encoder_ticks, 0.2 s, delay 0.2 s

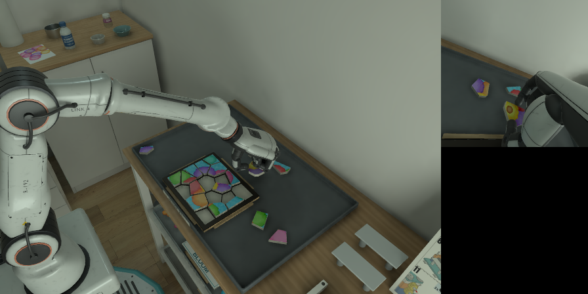R joints 6 14 107 -31 29 28, 684 -81 43, 0 1 -100, 92 -39 0, 22, tips 24 37 154, 24 97 156, 9 64 89, -14 61 80, -31 60 72. Torso joints 357. Base. Camera 194 -623 807, 41 61 -68, 82 -58 -3
2114,2205,3266,1692,2381,2370,22,24,37,154,24,97,156,9,64,89,-14,61,80,-31,60,72,357,0,0,2048

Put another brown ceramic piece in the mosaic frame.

2025,2215,3254,1398,2626,2811,7,24,42,153,25,91,154,9,64,89,-14,62,79,-31,60,72,357,0,0,2048
